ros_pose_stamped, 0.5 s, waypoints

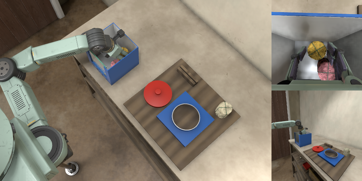R 700 228 871, 43 2 -90, 5 -100 0, 65. Base. Camera 377 -316 1972, 21 30 -93, 77 -63 -3
pose: {position: {x: 0.7004, y: 0.2284, z: 0.8709}, orientation: {x: -0.975, y: -0.025, z: -0.222, w: 0.005}}
gripper: {position: 0.0646}
base: {forward: 0.0000, left: 0.0000, turn_left: 0.000}

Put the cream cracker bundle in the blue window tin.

pose: {position: {x: 0.6954, y: 0.2164, z: 0.9957}, orientation: {x: -0.975, y: -0.026, z: -0.222, w: 0.005}}
base: {forward: -0.0001, left: 0.0000, turn_left: 0.000}
